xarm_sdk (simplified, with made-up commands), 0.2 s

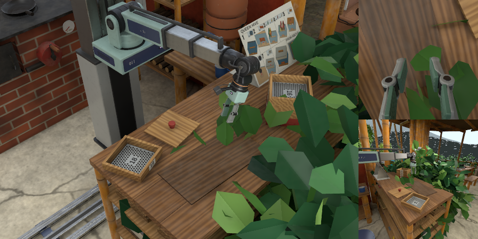R 741 -57 990, -12 -31 -94, -95 32 1, 34. Base. Camera 1552 -1044 2082, -56 50 -66, 69 72 -4
arm.set_servo_cartesian([740.6, -56.8, 990.4, 179.3, -19.2, -108.5])
arm.set_gripper_position(298)
base.move(0.0, 0.0, 0.0)

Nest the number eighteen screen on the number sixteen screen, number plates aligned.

arm.set_servo_cartesian([716.0, -122.7, 981.4, 179.8, -19.9, -101.2])
base.move(0.0, -0.1, 0.0)
